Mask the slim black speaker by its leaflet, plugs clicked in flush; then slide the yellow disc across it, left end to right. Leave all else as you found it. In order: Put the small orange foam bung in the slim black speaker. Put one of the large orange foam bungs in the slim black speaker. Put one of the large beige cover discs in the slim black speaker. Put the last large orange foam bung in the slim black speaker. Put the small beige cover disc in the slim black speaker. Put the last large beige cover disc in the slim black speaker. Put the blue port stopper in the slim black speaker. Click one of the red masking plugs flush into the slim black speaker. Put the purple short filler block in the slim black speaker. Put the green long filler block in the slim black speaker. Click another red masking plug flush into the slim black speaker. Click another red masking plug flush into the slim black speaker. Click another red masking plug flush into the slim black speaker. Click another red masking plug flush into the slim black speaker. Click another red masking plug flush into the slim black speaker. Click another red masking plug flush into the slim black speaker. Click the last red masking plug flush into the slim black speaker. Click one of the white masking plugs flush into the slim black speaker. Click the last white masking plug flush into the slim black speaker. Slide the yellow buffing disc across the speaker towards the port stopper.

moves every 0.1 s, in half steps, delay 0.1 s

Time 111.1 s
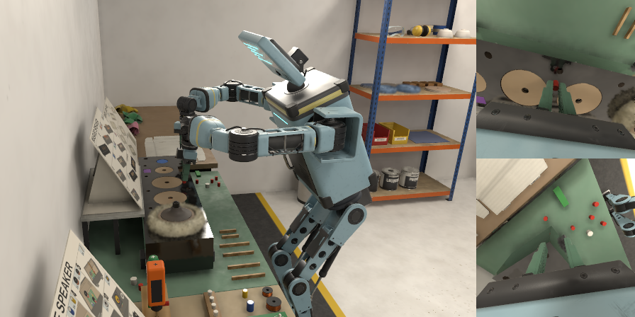C520 R444670744499600497599501490034e497609802 L453666645487599497525500403012e507610586

R538550558502464499500
R535572553504468501500
R525590541502476500500
R514598526502486500500
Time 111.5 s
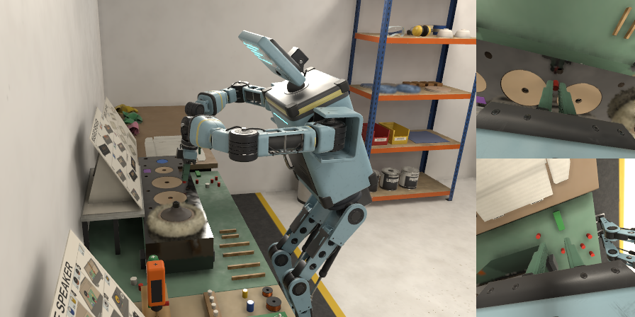C520 R452679755500600499599500514034e507612810 L453666645487599497525500403012e507610586

R507592512502492500500e493518494
R503576505e486516489
R500542502e493508494
hold
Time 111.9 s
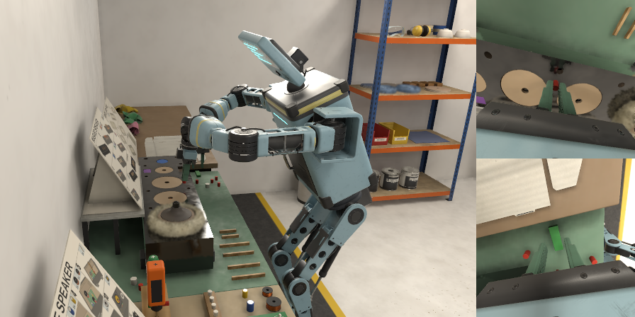C520 R455701760500600500597500525034e507616809 L453666645487599497525500403012e507610586

hold
hold
hold
R500500500
R500506498500498500500
